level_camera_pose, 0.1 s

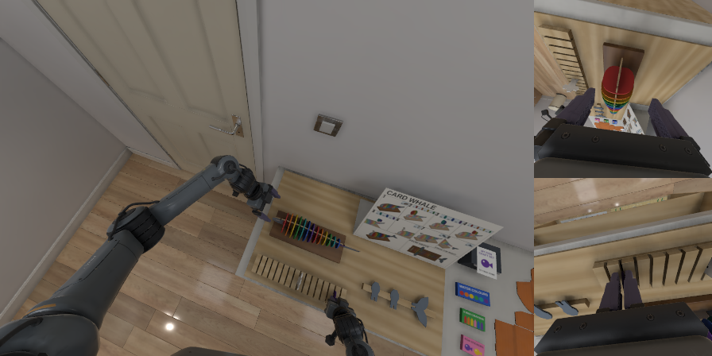R 274 986 -128, 9 97 24, -93 0 36, 11. L 19 822 222, 49 85 -21, 38 1 92, 94. Base. Camera 1041, 0 92 39, 100 0 0
R568746218509597524407500536011 L505706305549585479538501592094 B500500500

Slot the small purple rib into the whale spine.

R568747218509597524407500536011
